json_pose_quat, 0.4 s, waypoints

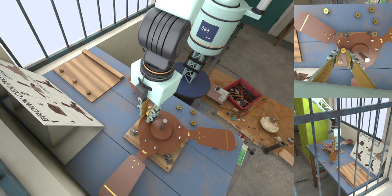R 945 74 95, -1 1 -100, 16 99 0, 26. Camera 1219 200 610, -53 -27 -81, -59 80 12
{"arm": {"position": [0.945, 0.074, 0.095], "rotation": [0.006, -0.079, -0.997, -0.003], "gripper": 0.026}}

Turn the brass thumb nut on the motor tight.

{"arm": {"position": [0.918, 0.075, 0.095], "rotation": [0.000, -0.079, -0.997, 0.000]}}
